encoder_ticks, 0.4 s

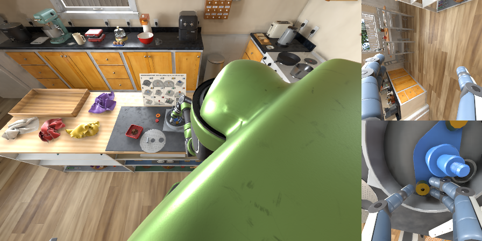R joints 46 12 82 39 -104 78, 431 -493 71, 0 -1 -100, -48 -88 1, 27, tips 0 -22 145, 12 22 147, -12 22 147. L joints 30 -17 140 0 -107 0, 408 407 266, 71 41 -57, -49 -28 -82, 126, tips 0 75 145, 12 -74 147, -12 -74 147. Torso joints 768. Base. Head -54 56. Camera 75 -59 922, 33 -45 -83, -81 -59 0
2574,2179,2985,2488,869,2939,27,0,-22,145,12,22,147,-12,22,147,2386,1850,3637,2047,832,2051,126,0,75,145,12,-74,147,-12,-74,147,768,0,0,2048,1436,2683

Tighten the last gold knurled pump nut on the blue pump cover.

2570,2202,2955,2474,804,2855,28,0,-22,146,12,22,147,-12,22,147,2386,1849,3638,2047,832,2051,126,0,75,145,12,-74,147,-12,-74,147,768,0,0,2048,1437,2683
